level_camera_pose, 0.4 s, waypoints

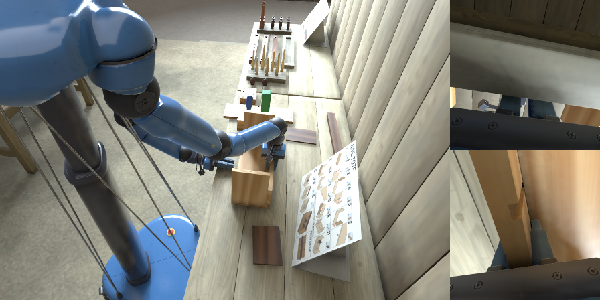R 198 941 868, 0 100 -1, -99 0 17, 20. L 23 974 914, 98 14 -17, 18 0 98, 16. Base. Camera 993, 0 69 72, 100 1 0
R549735467500600499401500517020 L506744479598514483518500598016 B500500500

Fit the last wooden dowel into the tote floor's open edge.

R546736467498600499401498517000 L510743478598512483517500599016
